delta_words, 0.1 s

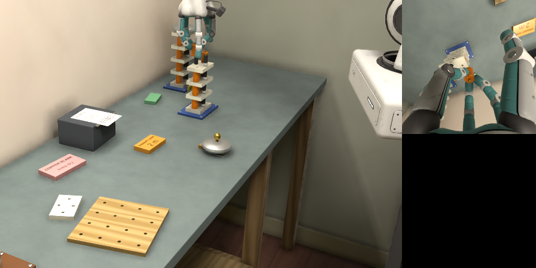R 5 445 1550, 0 100 -1, -98 0 20, 14, tips 0 -15 145, 90 -29 145, 9 13 146, -8 12 145, -89 -29 145. Camera 673, 2 43 90, 100 -5 0

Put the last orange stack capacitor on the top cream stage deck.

R right 7 down 18 away 21 ccw 2 close 14t500523484i500500500m487481485r512484487l500500501
